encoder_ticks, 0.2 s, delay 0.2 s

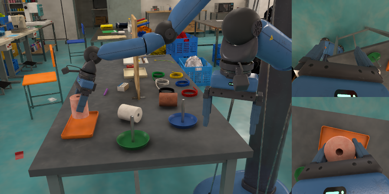R joints 32 38 46 5 -61 167, 637 -549 901, 37 -14 -92, -35 -94 0, 73. L joints -12 34 80 0 -113 -147, 612 104 1036, 2 -1 -100, 35 -94 1, 94. Torso joints 778. Base. Camera 1115 325 1323, -66 -65 -38, -69 72 -3
2417,2475,2575,2108,1351,3944,73,1915,2437,2958,2051,760,370,94,778,0,0,2048

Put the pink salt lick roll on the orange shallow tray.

2417,2467,2605,2107,1331,3946,63,1915,2438,2969,2051,750,370,94,738,0,0,2048
